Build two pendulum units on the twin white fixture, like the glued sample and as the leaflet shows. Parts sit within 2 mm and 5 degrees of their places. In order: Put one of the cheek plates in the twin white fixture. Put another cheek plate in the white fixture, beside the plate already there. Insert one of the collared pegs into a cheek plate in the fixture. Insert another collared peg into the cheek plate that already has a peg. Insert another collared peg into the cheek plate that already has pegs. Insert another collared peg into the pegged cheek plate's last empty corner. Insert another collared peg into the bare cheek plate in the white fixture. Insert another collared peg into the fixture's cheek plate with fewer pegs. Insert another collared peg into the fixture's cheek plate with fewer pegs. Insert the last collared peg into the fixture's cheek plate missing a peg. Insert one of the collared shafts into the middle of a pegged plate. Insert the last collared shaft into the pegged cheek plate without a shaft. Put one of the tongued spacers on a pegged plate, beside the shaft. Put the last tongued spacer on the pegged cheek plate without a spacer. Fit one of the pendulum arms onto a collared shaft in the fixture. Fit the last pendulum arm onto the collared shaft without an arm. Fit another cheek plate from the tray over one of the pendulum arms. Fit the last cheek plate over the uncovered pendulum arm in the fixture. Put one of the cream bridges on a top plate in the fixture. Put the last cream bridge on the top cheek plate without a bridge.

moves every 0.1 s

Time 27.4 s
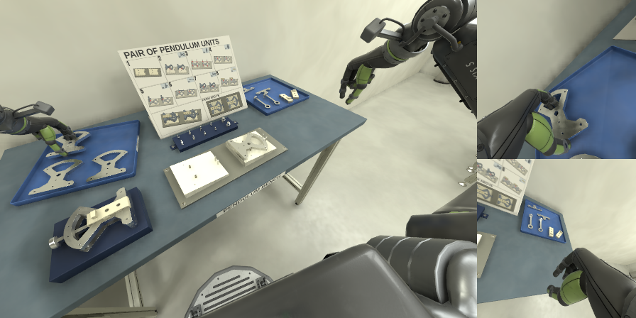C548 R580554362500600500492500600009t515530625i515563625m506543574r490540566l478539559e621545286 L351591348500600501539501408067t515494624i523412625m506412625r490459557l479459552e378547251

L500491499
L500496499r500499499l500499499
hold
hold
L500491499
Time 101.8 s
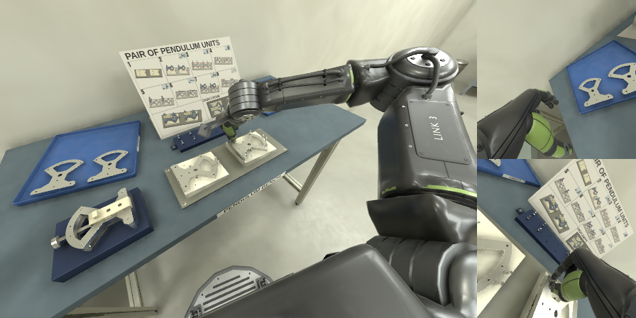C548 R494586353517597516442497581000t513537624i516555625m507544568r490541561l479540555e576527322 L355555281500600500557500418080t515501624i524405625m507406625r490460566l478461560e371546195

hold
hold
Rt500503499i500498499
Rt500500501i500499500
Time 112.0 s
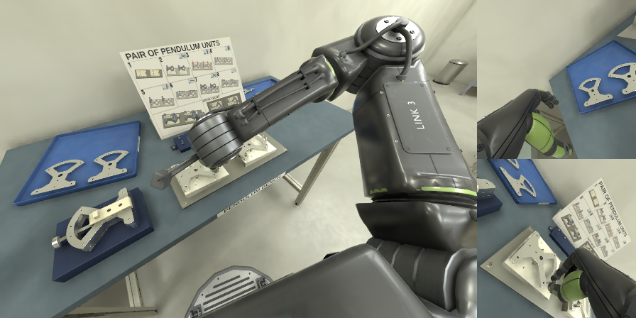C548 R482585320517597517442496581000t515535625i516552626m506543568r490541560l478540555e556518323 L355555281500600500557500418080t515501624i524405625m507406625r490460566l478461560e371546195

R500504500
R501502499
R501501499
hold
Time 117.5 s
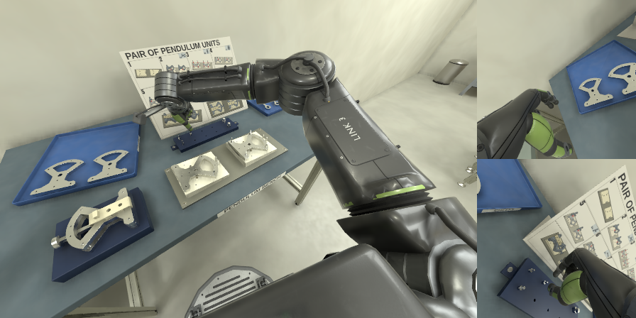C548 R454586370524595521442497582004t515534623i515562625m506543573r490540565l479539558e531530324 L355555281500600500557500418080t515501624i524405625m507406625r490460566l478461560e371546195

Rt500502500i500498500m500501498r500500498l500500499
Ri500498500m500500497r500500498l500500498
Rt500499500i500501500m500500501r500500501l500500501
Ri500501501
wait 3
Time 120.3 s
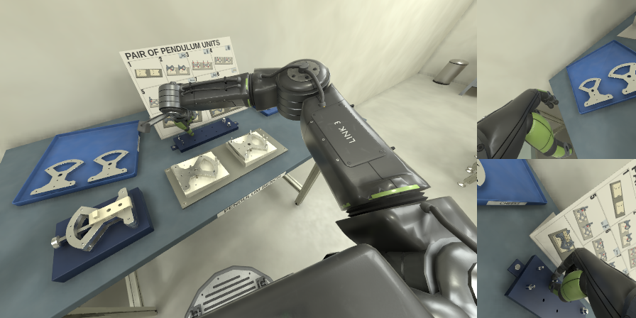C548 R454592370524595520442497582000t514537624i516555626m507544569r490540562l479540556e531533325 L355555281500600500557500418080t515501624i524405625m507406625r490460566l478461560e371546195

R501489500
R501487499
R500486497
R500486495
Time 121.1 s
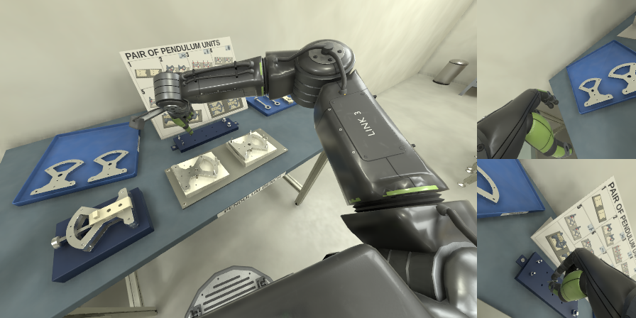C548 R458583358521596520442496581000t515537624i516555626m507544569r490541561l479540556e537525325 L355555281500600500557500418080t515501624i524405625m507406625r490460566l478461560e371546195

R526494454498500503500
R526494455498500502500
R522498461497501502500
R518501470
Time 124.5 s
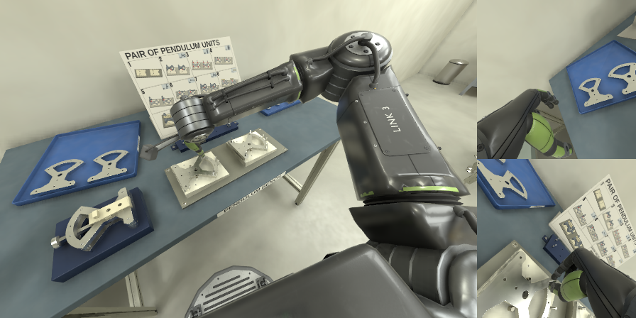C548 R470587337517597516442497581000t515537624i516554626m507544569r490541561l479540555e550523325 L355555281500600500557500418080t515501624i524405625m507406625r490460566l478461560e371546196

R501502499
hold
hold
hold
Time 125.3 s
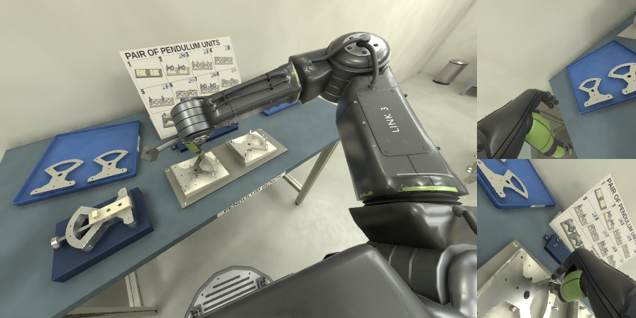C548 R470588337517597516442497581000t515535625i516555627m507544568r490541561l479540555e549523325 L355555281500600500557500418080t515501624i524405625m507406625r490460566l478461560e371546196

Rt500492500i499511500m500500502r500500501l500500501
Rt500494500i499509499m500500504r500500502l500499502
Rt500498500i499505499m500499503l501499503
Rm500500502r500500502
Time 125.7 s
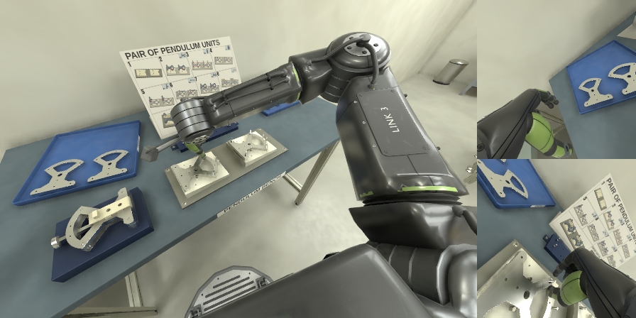C548 R470588337517597516442497581009t515529625i515564625m507543572r490541563l479539558e549523325 L355555281500600500557500418080t515501624i524405625m507406625r490460566l478461560e371546196

Rm500500502r500500502l500500502
Rr500500502
Rm500500502r500500502l500500501
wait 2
R500492498l500500501
R497484498501500500500
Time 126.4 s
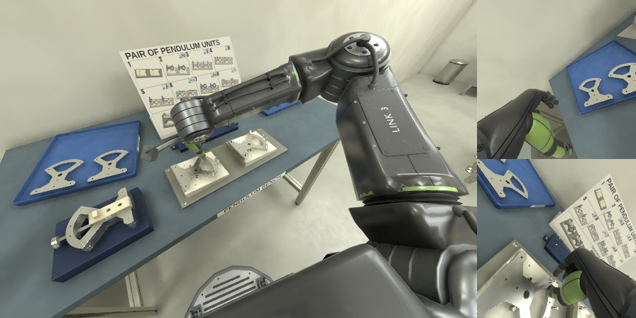C548 R470587337517597516442497581009t515529625i515564625m507543574r490541566l479539559e549523325 L355555281500600500557500418080t515501624i524405625m507406625r490460566l478461560e371546196

R490480503
R483483511501500499500
R473492523502500497500
R465502533503500497500e462506498
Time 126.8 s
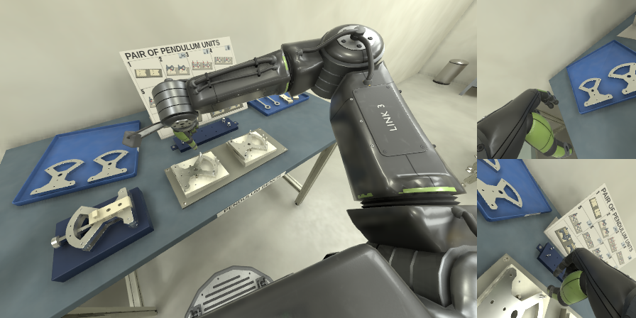C548 R462581342519596518442496581009t515529625i515564625m507543574r490541566l478539560e542521324 L355555281500600500557500418080t515501624i524405625m507406625r490460566l478461560e371546196

R466508534503500497500e462510497
R472508529503500498500e467512497
R484509519502500499500e479510498
R494508511e490508500
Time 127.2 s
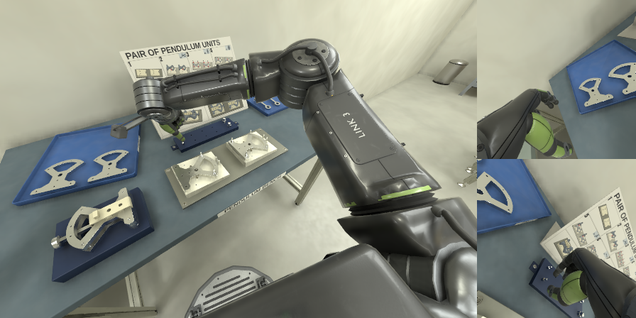C548 R450585354523595521442496581009t515530625i515564625m507543574r490541566l478539560e530525322 L355555281500600500557500418080t515501624i524405625m507406625r490460566l478461560e371546195

R500506505
hold
hold
hold
Rt500504499i500499500
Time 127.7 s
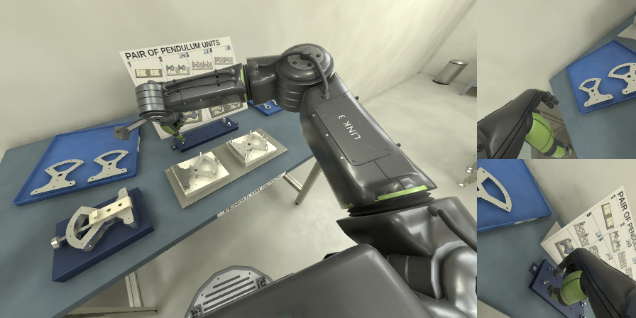C548 R449586356523595521442496581009t515530625i515564625m507543574r490541566l478539560e529527323 L355555281500600500557500418080t515501624i524405625m507406625r490460566l478461560e371546195

Rt501506499i501497499m500500498r500500498l501500498
Rt500502500i500499500m499500500r499500500l501500500
Rt500503499i500498499m500500498r500500499l500500498
Ri500498500m500500497r500500498
Rt501500500i500501500m500500501r500500501l500500501
Rt500501500i500499500m499500500r500500499l501500500
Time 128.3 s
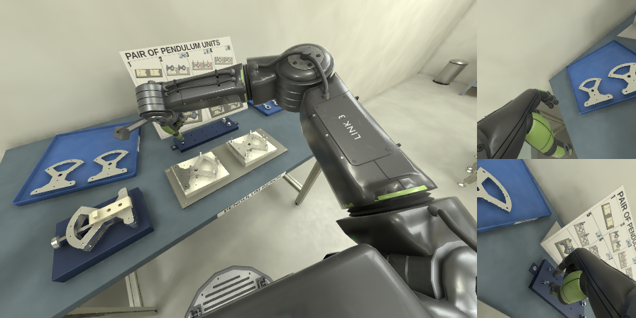C548 R449586356523595522442496581003t515535623i516562625m506543573r490540565l479539559e529527323 L355555281500600500557500418080t515501624i524405625m507406625r490460566l478461560e371546195

Rm500500499r500500498l500501498
Rm500500497l500500498
Rt500496501i500501501m500500502r500500503l500500502
Rm500500502r500500502l500500502
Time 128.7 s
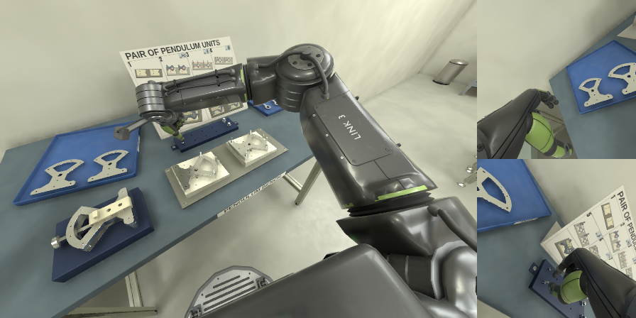C548 R449586356523595522442496581004t515534624i516561625m506543572r490540565l479539558e529527323 L355555281500600500557500418080t515501624i524405625m507406625r490460566l478461560e371546195

R501503499m500500502r500500502l500500502
R501509499m500500502r500500501
R501514499
R501514500m500500501
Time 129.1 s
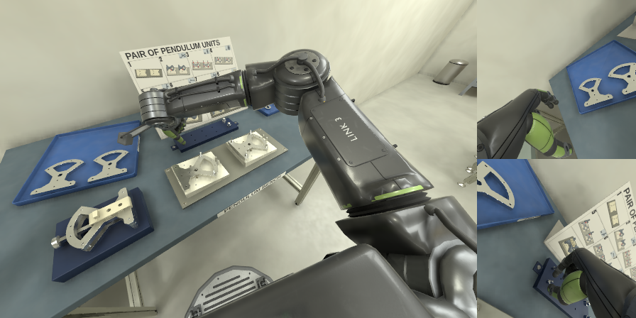C548 R449591356523595521442496581006t515532624i516562625m506543574r490540566l478539559e528529323 L355555281500600500557500418080t515501624i524405625m507406625r490460566l478461560e371546195

R501510499
hold
Ri499500500
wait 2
R502500500t500505500i500495500
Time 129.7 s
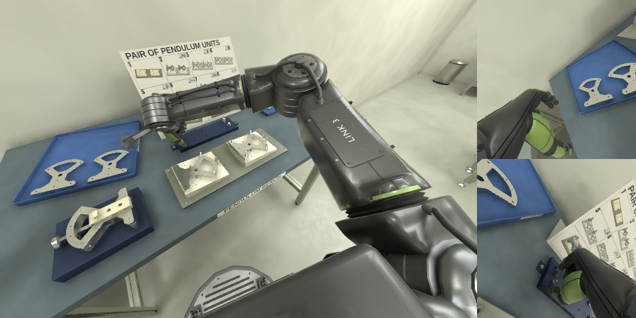C548 R449593356523595521442496581006t515532624i515562626m506543574r490540566l478539559e528530324 L355555281500600500557500418080t515501624i524405625m507406625r490460566l478461560e371546196

hold
Ri501494500
Rt501505500i501494500
Ri501494500
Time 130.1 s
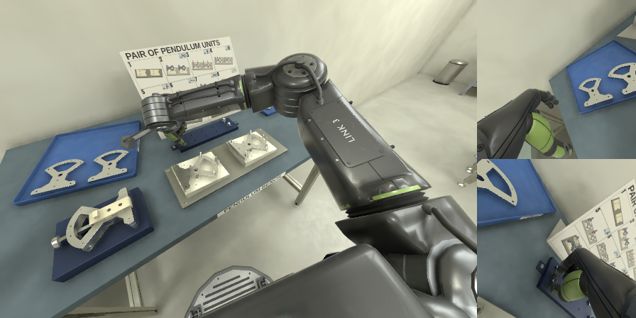C548 R450593356523595521442496581000t514536625i516556626m506543574r490540566l478539559e528530324 L355555281500600500557500418080t515501624i524405625m507406625r490460566l478461560e371546196

Rt501502499i500497499
Rt501504498i500495497m500500498r500500498l501500498
Ri501496498m500500497r500500497
Rt501507499i501494499m500500497r500500497l501500497
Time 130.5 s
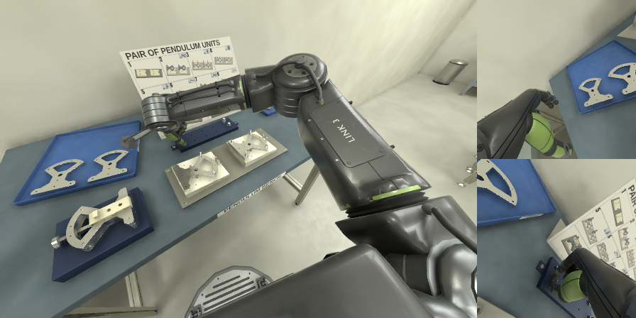C548 R450593356523595521442496581000t514536624i516555626m506543572r490540564l479539558e528530324 L355555281500600500557500418080t515501624i524405625m507406625r490460566l478461560e371546196

Rm500500497r500500497
hold
Rm500500498r500501498l500501499
hold
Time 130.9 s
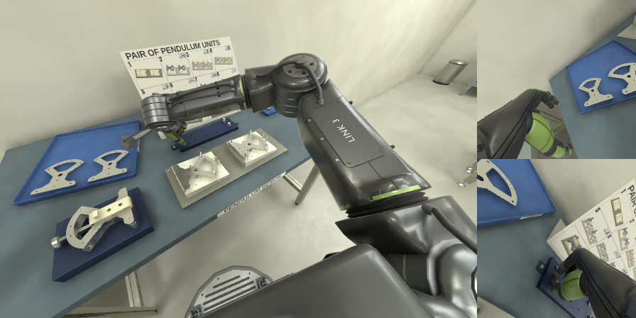C548 R450593356523595521442496581000t514537625i516555626m506543569r490541561l479540556e528530324 L355555281500600500557500418080t515501624i524405625m507406625r490460566l478461560e371546196

R502498500
R502495500
R501492500
R501488499
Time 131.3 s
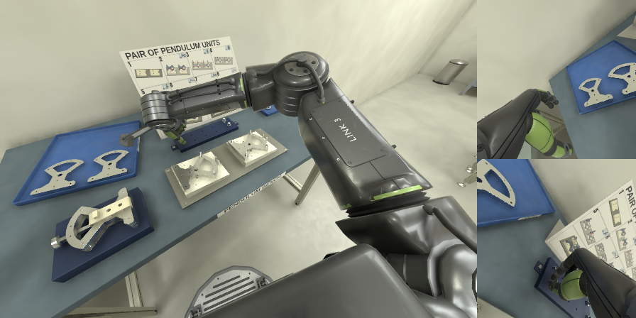C548 R450591356523595521442496581000t514537625i516555626m506543569r490541561l479540555e529530324 L355555281500600500557500418080t515501624i524405625m507406625r490460566l478461560e371546195

R500486498
R499485497
R501486491e498489496
R504486481
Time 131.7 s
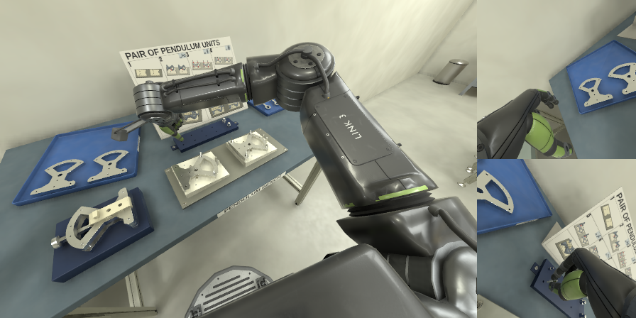C548 R450585353523595522442496581000t514537625i516555627m506543569r490541561l479540555e529526323 L355555281500600500557500418080t515501624i524405625m507406625r490460566l478461560e371546195

R509489469499500501500
R515491457
R519493450498500502500e511486497
R519493446498500502500e508485496
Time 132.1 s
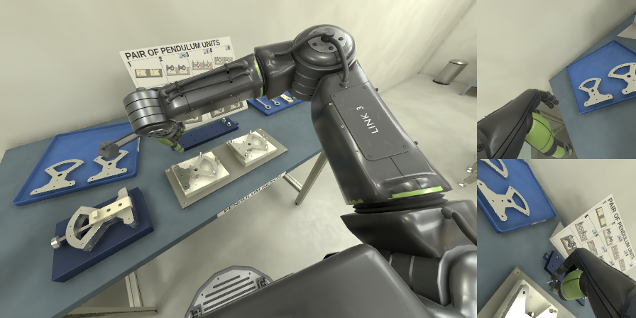C548 R456582335520596520442495581000t514537625i516555626m506543569r490541561l479540555e533521322 L355555281500600500557500418080t515501624i524405625m507406625r490460566l478461560e371546195

R519494446498500502500e505486495
R519494447498500502500e501487494
R518496453
R515498461498500501500
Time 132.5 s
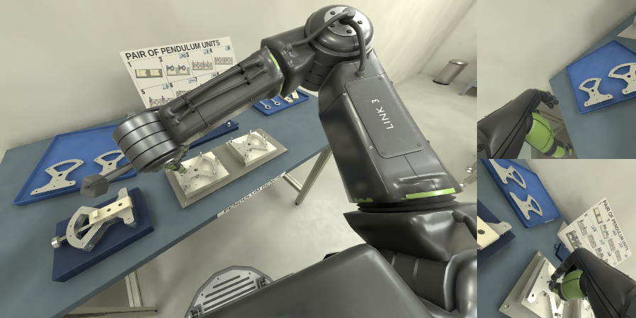C548 R463580314518597519442495581000t514537625i516555626m506543569r490541561l479540555e535515320 L355555281500600500557500418080t515501624i524405625m507406625r490460566l478461560e371546196

R511502472
R508506485
R504506494499500500500
R502503499
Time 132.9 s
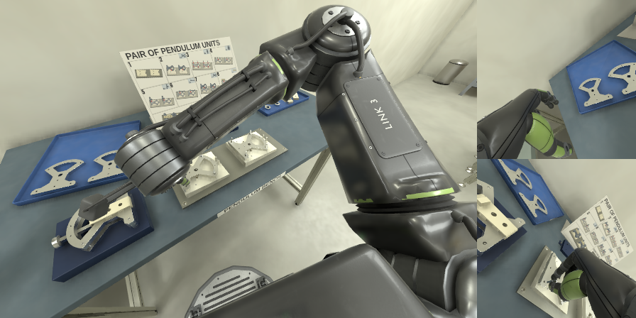C548 R465582308517597517442496581000t514537625i516555626m506543569r490541561l479540555e534515320 L355555281500600500557500418080t515501624i524405625m507406625r490460566l478461560e371546196

hold
hold
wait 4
R501500500
R500501500
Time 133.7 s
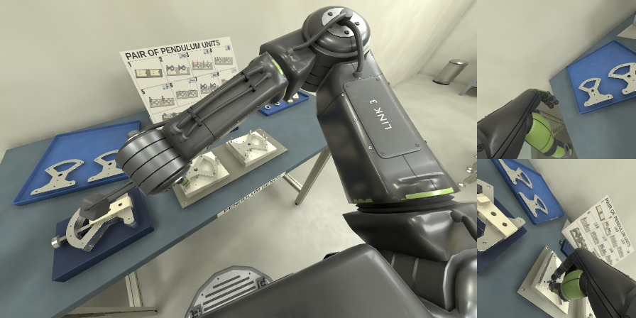C548 R465583308517597517442496581000t514537625i516555626m506543569r490541561l479540555e534516320 L355555281500600500557500418080t515501624i524405625m507406625r490460566l478461560e371546196

R500502499
R500502499
R500501500
R500501500
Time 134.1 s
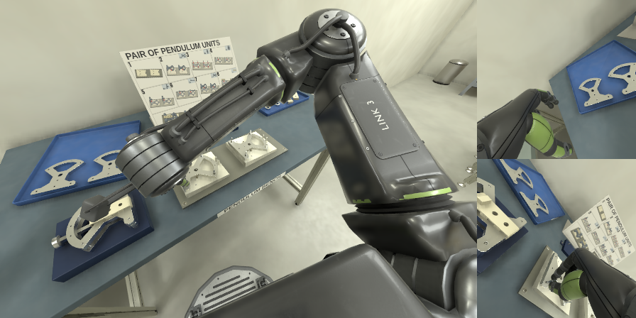C548 R465584308517597517442496581000t514537625i516555626m506543569r490541561l479540555e533516320 L355555281500600500557500418080t515501624i524405625m507406625r490460566l478461560e371546196

hold
R501501499
hold
hold
R501500500
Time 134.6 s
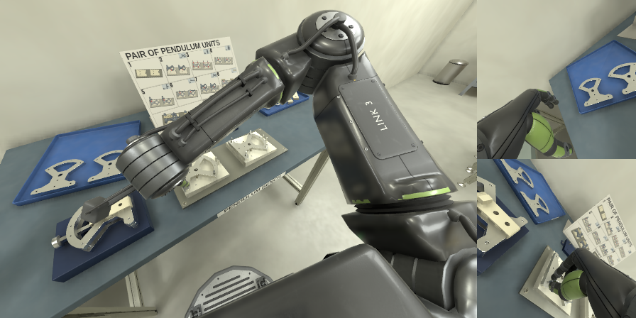C548 R465584308517597517442496581000t514537625i516555626m506543569r490541561l479540555e533516320 L355555281500600500557500418080t515501624i524405625m507406625r490460566l478461560e371546196

hold
hold
R501500500
hold
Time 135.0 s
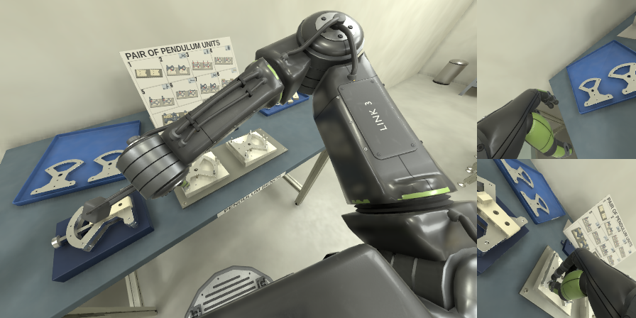C548 R465585308517597517442496581000t514537625i516555626m506543569r490541561l479540555e533517320 L355555281500600500557500418080t515501624i524405625m507406625r490460566l478461560e371546196

R501501499
R502501499
R502502499
hold
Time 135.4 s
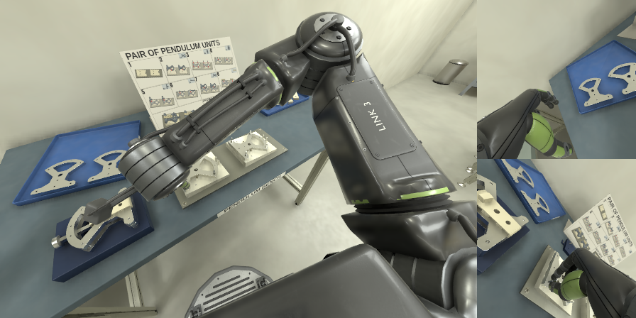C548 R465585308517597517442496581000t514537625i516555626m506543569r490541561l479540555e532517320 L355555281500600500557500418080t515501624i524405625m507406625r490460566l478461560e371546196

R501502499
hold
hold
Rt502506498m500500499
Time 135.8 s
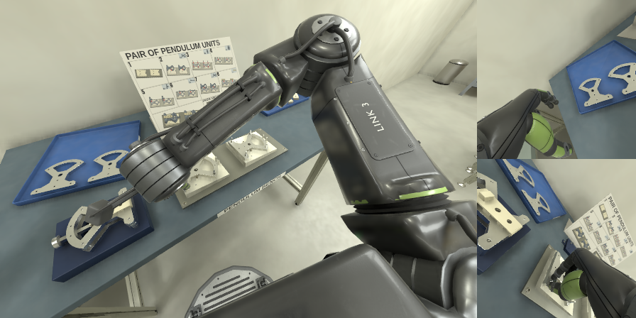C548 R465586307517597517442496581000t514537625i516555627m506543569r490541561l479540555e532518320 L355555281500600500557500418080t515501624i524405625m507406625r490460566l478461560e371546196

hold
hold
Rt500503499i500497499
Rt499500500i500499500m500500501
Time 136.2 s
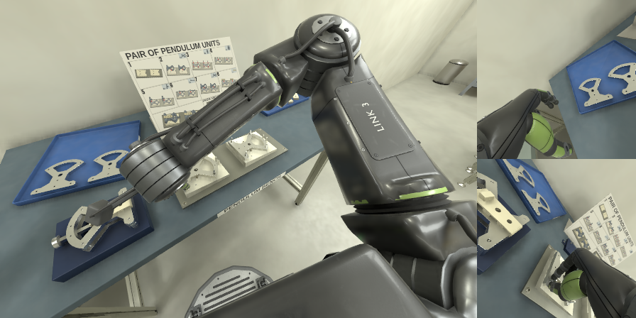C548 R465586307517597517442496581000t515537625i516555627m506543568r490541561l479540555e532518320 L355555281500600500557500418080t515501624i524405625m507406625r490460566l478461560e371546196

Rt499498500i500502500
Rt500496500i500504500
Rt500490500i499511499m500500501r500500501l500500501
Rt500493500i499509499m500500502r500500502l500500502
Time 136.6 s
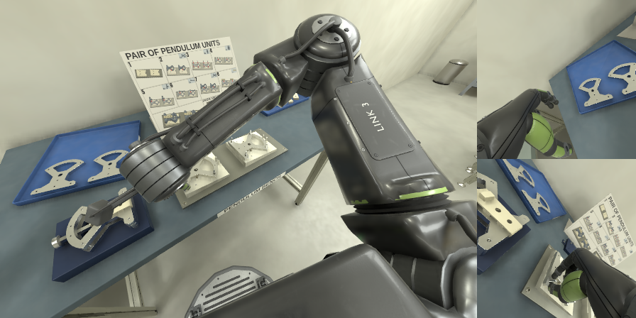C548 R465586307517597517442496581005t515532625i516560626m506543569r490541561l479540556e532518320 L355555281500600500557500418080t515501624i524405625m507406625r490460566l478461560e371546196

Rt500497499i499505499m500500502r500499503
Rm500500502r500499503l500500502
Rt501501500i500499500m500500502
Rm500500502r500500502l500500501
Rt500501500m500500502
Rl500499501
